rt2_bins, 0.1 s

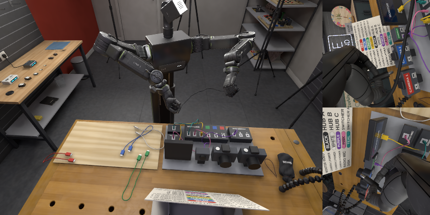R 563 -126 325, 82 57 -9, -2 -13 -99, 1, tips 17 29 91, 16 46 92, 6 38 53, -8 36 47, -18 35 43. L 570 174 327, 63 27 -73, -32 94 8, 2, tips 14 -27 91, 15 -45 92, 5 -38 52, -9 -36 47, -18 -35 43. Base. Camera 1138 -401 925, -70 22 -68, 32 95 -4

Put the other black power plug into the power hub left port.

0 128 128 128 128 128 128 255 128 128 128 128 128 128 128 128 128 128 128 128 128 128 128 128 128 128 128 128 128 253 128 128 128 128 128 128 128 128 128 128 128 128 128 128 128 136 148 130
